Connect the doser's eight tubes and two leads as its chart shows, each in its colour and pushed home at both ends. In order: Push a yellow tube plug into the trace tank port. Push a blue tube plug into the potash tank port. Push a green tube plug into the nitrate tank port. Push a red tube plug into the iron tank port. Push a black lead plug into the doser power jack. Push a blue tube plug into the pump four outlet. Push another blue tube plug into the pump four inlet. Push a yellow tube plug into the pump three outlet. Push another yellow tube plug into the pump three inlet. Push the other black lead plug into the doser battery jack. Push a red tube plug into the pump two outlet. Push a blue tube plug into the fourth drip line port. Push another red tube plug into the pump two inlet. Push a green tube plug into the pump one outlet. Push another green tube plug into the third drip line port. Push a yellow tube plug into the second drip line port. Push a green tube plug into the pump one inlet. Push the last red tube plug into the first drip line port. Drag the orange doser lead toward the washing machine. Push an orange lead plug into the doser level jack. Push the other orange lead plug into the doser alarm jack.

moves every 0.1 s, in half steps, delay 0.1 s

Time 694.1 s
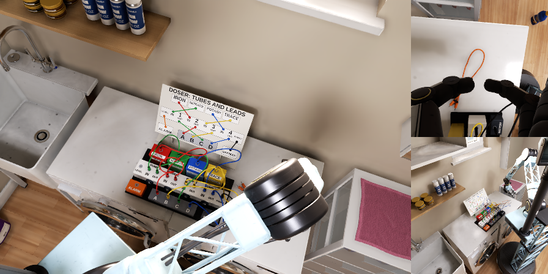C562 R592804336516598488465494406015t500479658i530624658m500518660r470624658e543641292

R526620462506500517500e579606457
R522618464506500517500
R517608473506500515500
R509592484504500509500
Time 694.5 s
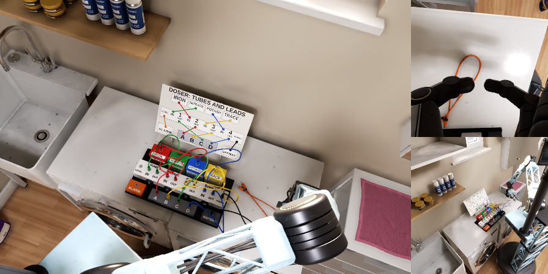C562 R598830328502600492466493406015t500479658i530624658m500518660r470624658e560664284

R503568495503500504500
R498548499
R500526500
hold
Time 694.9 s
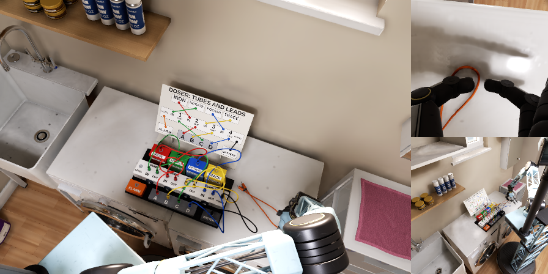C562 R599845326497600494466493406015t500479658i530624658m500518660r470624658e566679280

hold
hold
hold
R497504501
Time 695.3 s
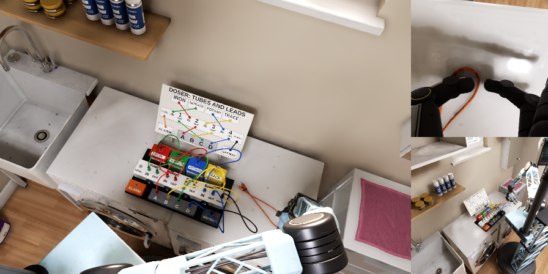C562 R599847326498600494466493406015t500479658i530624658m500518660r470624658e566679281

R493506501
R491510500
R493510501
R493508501
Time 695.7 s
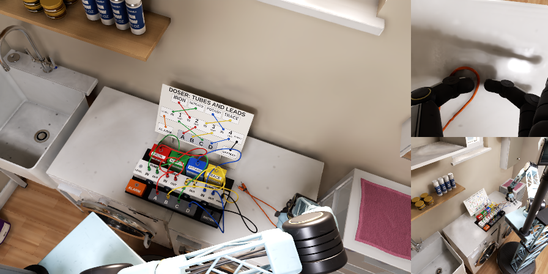C562 R598848326498600494466494406015t500479658i530624658m500518660r470624658e566680282

R495508502
R495508502
R495508502
R493506501
